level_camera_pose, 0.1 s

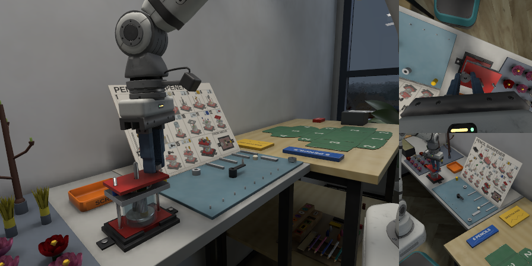R -91 134 420, 1 100 -1, -34 0 -94, 24. Camera 245, -1 19 98, 100 5 0
R477533355501600499466500406024

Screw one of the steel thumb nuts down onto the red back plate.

R477533355501600500427501432000
